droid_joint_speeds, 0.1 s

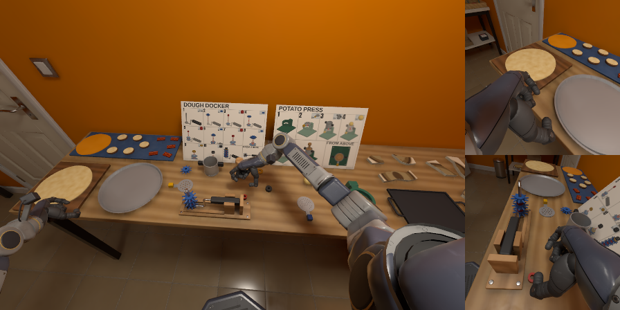R joints 41 53 -67 59 91 -78 -42, 513 -148 87, -37 25 -89, 55 84 1, 30, tips 16 16 107, 16 77 107, 6 44 74, -10 41 66, -21 39 60. L joints 93 47 -82 85 52 -41 46, 527 467 119, 46 -42 -79, -68 -74 0, 30, tips 16 -16 107, 16 -77 108, 6 -43 74, -10 -40 66, -21 -39 59. Torso joints 691. Base. Head -12 46. Camera 112 -16 694, 68 -15 -72, -21 -98 0

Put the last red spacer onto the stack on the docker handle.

[-0.35, 0.07, 0.07, -0.73, 0.11, -0.20, -0.75, 0.69, 0.000, 0.000, 0.000, 0.000, 0.000, 0.000, 0.000, 0.000, 0.000, 0.000, 0.000, 0.000, 0.000, 0.000, 0.000, 0.01, 0.00, 0.00, 0.01, 0.00, 0.00, 0.00, 0.69, 0.000, 0.000, 0.000, 0.000, 0.000, 0.000, 0.000, 0.000, 0.000, 0.000, 0.000, 0.000, 0.000, 0.000, 0.000, 0.000, 0.000, 0.000, 0.00, 0.00, 0.00]
